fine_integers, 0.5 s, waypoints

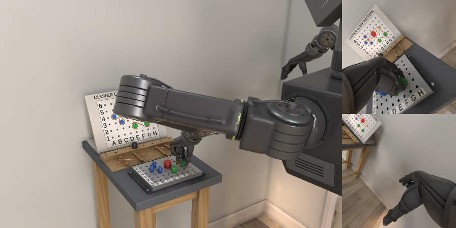R 388 -416 1033, 0 0 -100, 100 0 0, 81, tips 13 -10 103, 18 89 104, 3 90 105, -11 90 102, -24 88 86. L 468 92 829, 0 0 -100, -98 17 0, 11, tips 12 -28 104, 20 -52 105, 5 -51 106, -8 -35 48, -18 -35 43. Base. Camera -249 802 1378, 69 -63 -35, -67 -74 1
38764,-41616,103308,-22192,-22196,2,8060,1253,-1035,10329,1775,8898,10427,330,8962,10528,-1055,8989,10218,-2367,8784,8576,46795,9195,82889,20194,-24049,-33,1089,1232,-2760,10434,1965,-5164,10510,479,-5054,10556,-830,-3474,4756,-1843,-3499,4272,0,0,0

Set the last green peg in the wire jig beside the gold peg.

38744,-41568,103333,-22202,-22206,3,8060,1252,-1034,10329,1776,8898,10428,330,8961,10528,-1056,8989,10218,-2367,8783,8577,46805,9228,81679,20188,-24010,10,0,1297,-3973,10073,1875,-4638,10351,484,-4424,10301,-838,-3463,4772,-1806,-3463,4313,-27,-51,-2
